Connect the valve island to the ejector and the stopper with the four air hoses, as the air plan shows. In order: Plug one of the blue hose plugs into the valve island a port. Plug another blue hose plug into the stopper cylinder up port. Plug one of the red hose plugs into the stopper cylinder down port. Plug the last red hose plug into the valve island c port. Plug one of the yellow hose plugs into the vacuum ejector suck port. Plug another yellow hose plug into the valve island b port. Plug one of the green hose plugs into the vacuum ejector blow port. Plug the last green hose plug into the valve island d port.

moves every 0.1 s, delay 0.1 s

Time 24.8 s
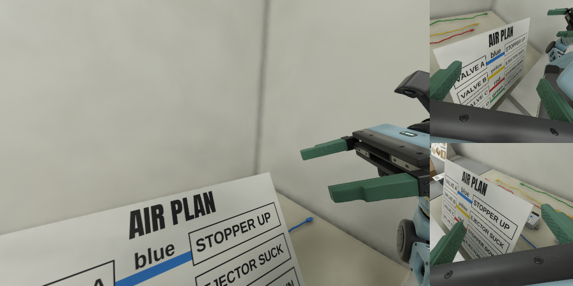C511 R541521309411537527523486596110e618569317 L455518261553541574585480451110e385559205 E459512

hold
R500498500 L500498500
R500494500e499494501 L500494499e499492496
R501488499e498489502 L501488499e499485492
R501483499e498484501 L501482499e499480491
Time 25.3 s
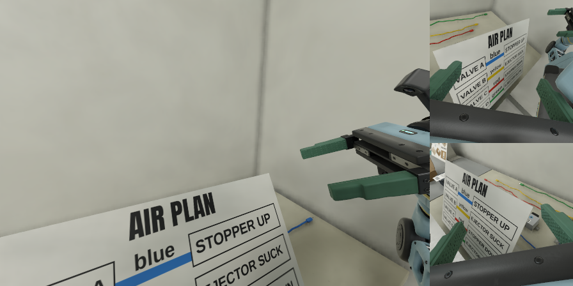C511 R541521309411537526523486596110e617569318 L455517261553541574585480451110e385559205 E459512

R500479499e499480501 L501478499e500476493
R500474499501500500500e501475500 L500474500500500501500e501473494
R500471500e502472499 L500471500e501471494
R501474500500500501500e501476499 L501474499501500500500e501474494
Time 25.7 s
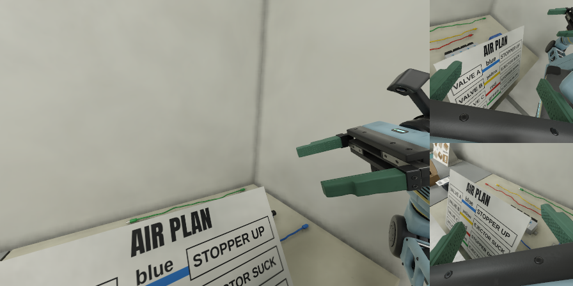C511 R539520311411537527523485596110e615570320 L454516263553541574585481450110e383558204 E459512

R501478499e500479499 L501478499e501478494
R500481500e500481499 L500481500e502480495
R500481500e500481499 L500481500e502480495
R500482499e500482499 L501482499e502481494
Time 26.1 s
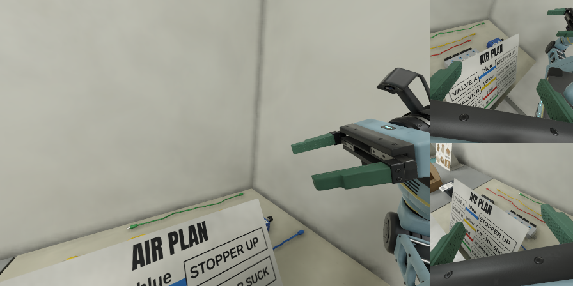C511 R537519313411536527523486596110e614569322 L452515265553541575585481450110e382556203 E459512

R501482499e500482498 L501481499e503481494
R501480499501500500500e500481498 L501480499e503479492
R500479500e500480498 L500479500e503478491
R500480500e501481497 L500479500500500501500e504478491
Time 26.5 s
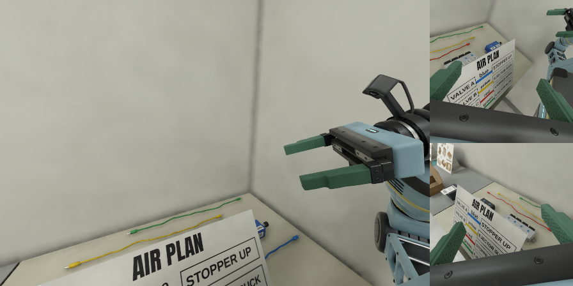C511 R535521316411536527523485596110e611571325 L449517268553541575585481450110e380557204 E459512

R501479499e501480496 L501479499e505478490
R501478499e501479496 L501477499e506477489
R500479500e501480496 L500478500e507478487
R499480501e502481495 L500480501e508479486
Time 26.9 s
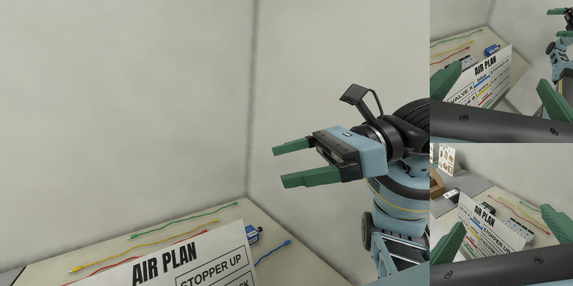C511 R530523322410536527523485596110e607573329 L445519273552541575585482450110e377559206 E459512

R499483502e502483493 L499484501500500499500e509482484
R499489502499500499500e501488493 L498490502e509487483
R498495503e500493495 L497495503499500499500e507492488
R497500503499501499500e500497498 L497501504
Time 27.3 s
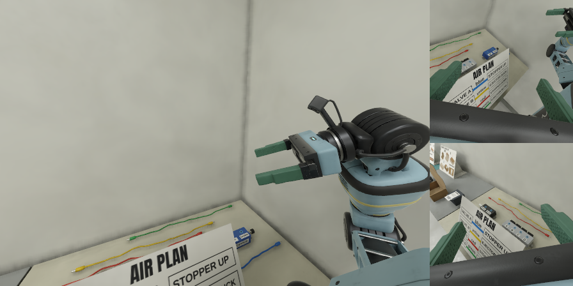C511 R522526330411536526522486596110e600576335 L437523282553540575585482450110e374561207 E459512

R498502502
L500498500500500500500
hold
hold
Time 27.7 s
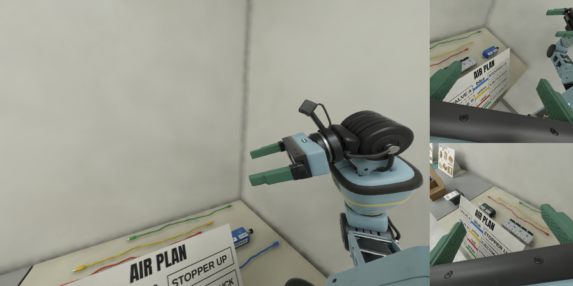C511 R521528332411537527523486596110e600577335 L435524284553541574584480450110e374562207 E459512

L501499499 E502503
R500499500 E511522
E526551
E540581
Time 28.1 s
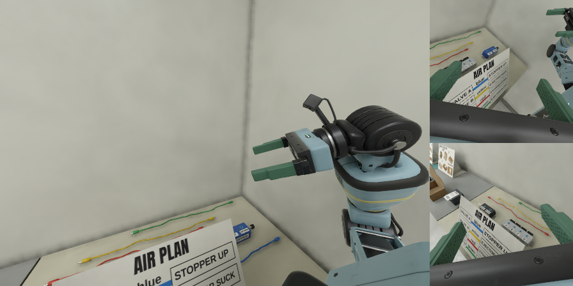C514 R524527331412537529526486596110e602575332 L437523285555541573583480448110e374561210 E461515

E548597
E546591
E533565
hold
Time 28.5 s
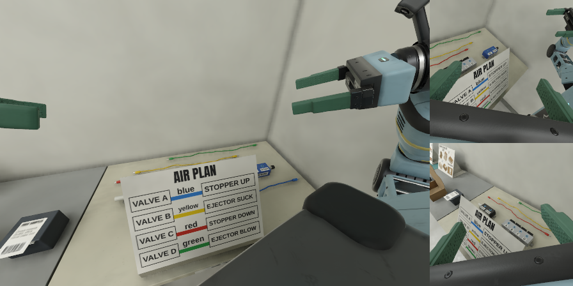C536 R542520327419537545544486589110e620568313 L449516299568541561572480433110e372554237 E472537

hold
hold
hold
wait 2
R497499500498498501500 L500499500500501498500
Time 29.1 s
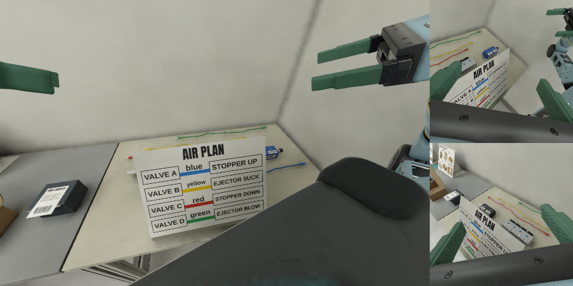C540 R546518326421537549547486587110e623567309 L451515302570541558569480430110e372552243 E474541

R494497501496497502500 L499499501499502496500
R489495502494495504500 L497499503497504493500
R484494503492492505500 L496499505496507490500
R480492504489490506500 L495499506495508487500
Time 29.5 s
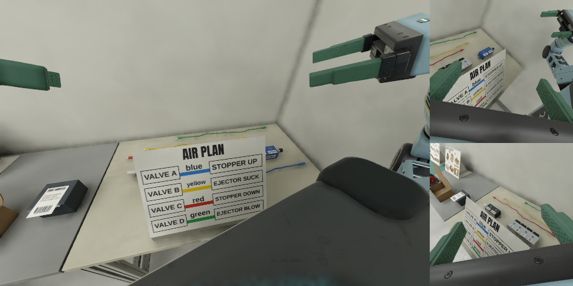C540 R544517327418537543543493590110e623565309 L451514302575538555565475429110e373555243 E474541

R479491505488489508500 L495499507494508485500
R479490506487490509500 L495499507493507484500
R479490507487491509500 L495499507493507484500
R479489508487491510500 L495498508493506484500
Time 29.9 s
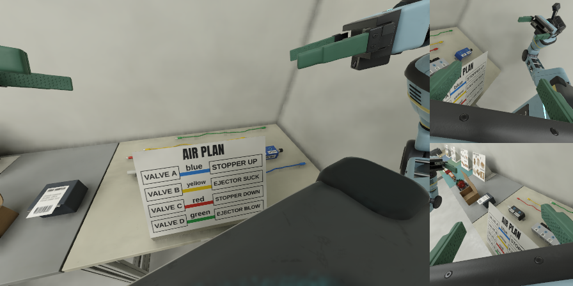C540 R535513329409534522529514595110e625560308 L449514305587524543549455425110e375564245 E474541

R480489510486492511495 L495499508492506484496
R481489513486494511500e500487502 L495500509492505484500
R482490515486495511494e492496511 L495500509492504484494
R482490516486495511500 L494500510491503484500
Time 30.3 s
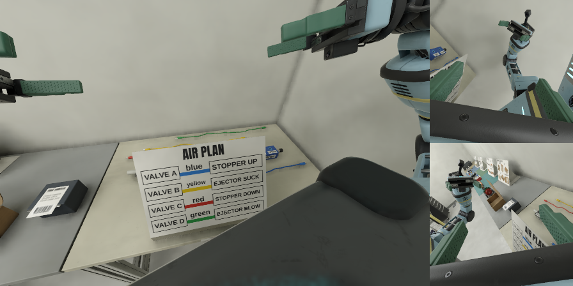C540 R526509333403523505514537592105e626553308 L446514309594506533529437428106e379572247 E474541

R482490518486496511494 L495500510490502484497
R483491521486497512500 L495501511489502484500
R484493523486498512495 L495501511490501485496
R485494524485499512500 L496501512490500485500
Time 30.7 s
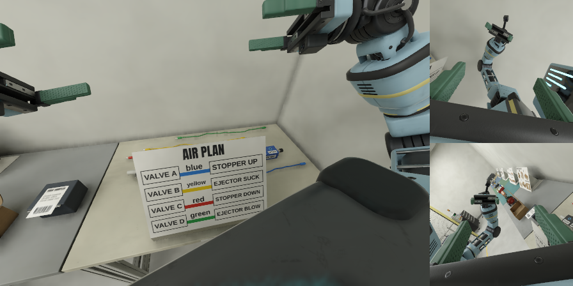C540 R518504341400506496500558582093e618558317 L444514313595487530509422438100e383580247 E474541

R486494526485501511493 L496502512489500485497
R486496529485502511500 L496502512488499486500
R487497530485502511494 L496503513488498486496
R487500531485503511500 L496504514488497486500
